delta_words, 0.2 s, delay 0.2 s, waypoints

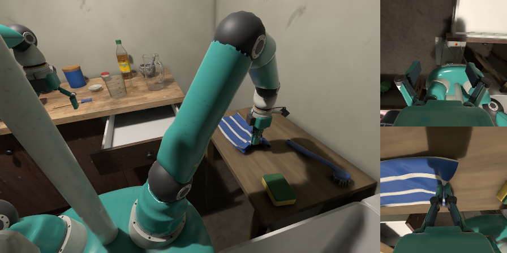R 235 466 548, -1 100 4, 19 4 -98, 3. L -478 285 543, 0 100 0, 96 0 27, 96. Camera 1367, -3 57 82, 100 6 0

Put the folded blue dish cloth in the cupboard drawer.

R left 19 up 60 away 5 tipnear 1 ccw 5 close 3 L right 0
